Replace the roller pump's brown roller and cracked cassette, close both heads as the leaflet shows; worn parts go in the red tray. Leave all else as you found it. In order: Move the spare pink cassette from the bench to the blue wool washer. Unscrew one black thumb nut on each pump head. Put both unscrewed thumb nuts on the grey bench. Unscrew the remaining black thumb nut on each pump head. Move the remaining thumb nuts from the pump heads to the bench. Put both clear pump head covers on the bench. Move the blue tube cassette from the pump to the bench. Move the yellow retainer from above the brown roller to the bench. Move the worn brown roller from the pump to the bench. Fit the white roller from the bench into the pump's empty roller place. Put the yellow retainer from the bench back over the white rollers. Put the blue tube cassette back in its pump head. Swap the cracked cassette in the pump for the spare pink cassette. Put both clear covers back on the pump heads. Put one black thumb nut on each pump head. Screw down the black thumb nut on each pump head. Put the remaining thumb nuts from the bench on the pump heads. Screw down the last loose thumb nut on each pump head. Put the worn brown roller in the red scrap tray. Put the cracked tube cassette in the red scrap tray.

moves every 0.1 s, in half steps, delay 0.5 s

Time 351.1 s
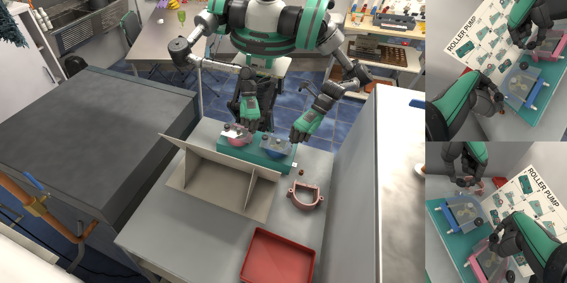C548 R536676428500600501509501400010t515530625i515566625m506544569r490541561l478540555e461626498 L575674411498600501580501560011t515472624i516436625m507456569r490459561l478460555e654650480

R497500501 L498498499
hold
hold
hold
hold
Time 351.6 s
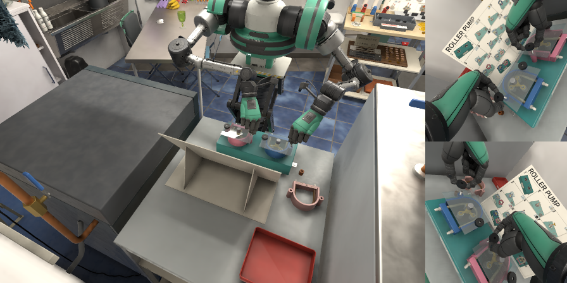C548 R536676427500600500509500400010t515530625i515566625m506544569r490541561l478540555e461626498 L575675411498600501580501559011t515472624i516436625m507456569r490459561l478460555e654650480

hold
hold
hold
hold
hold
hold
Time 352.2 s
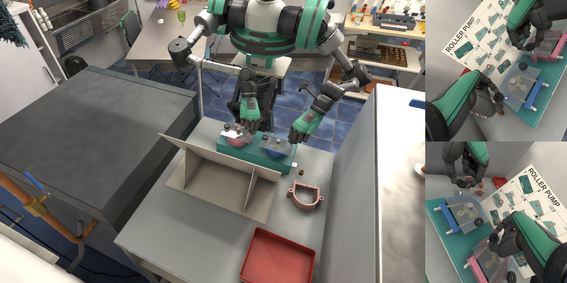C548 R536676427500600500509500400010t515530625i515566625m506544569r490541561l478540555e461627498 L575675411498600501580501560011t515472624i516436625m507456569r490459561l478460555e654650479

hold
hold
hold
hold
hold
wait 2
